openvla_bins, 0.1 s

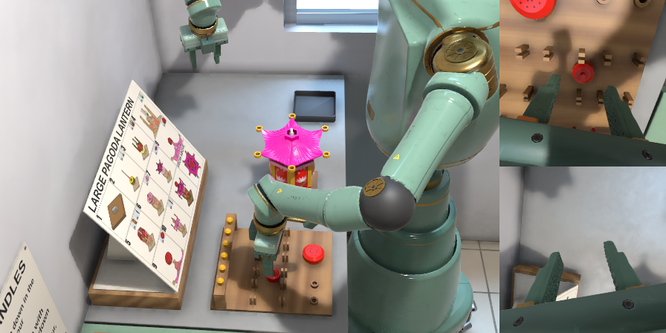R -115 -273 1655, -3 51 86, 95 -24 17, 50. L 50 209 1437, 5 71 70, -25 69 -68, 52. Base. Camera 1220, -5 -71 -70

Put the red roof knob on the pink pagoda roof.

128 128 128 128 128 128 116 128 133 133 128 128 128 122 128 128 128
